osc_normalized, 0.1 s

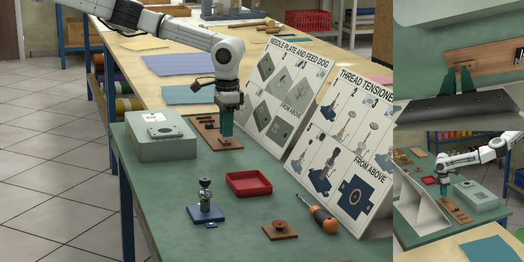R 916 -120 50, 0 0 -100, 0 100 0, 17. Camera 412 -1817 638, 23 92 -32, 97 -24 -1

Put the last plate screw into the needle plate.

[0.001, 0.001, -0.034, 0.000, 0.000, 0.000, 0.64]
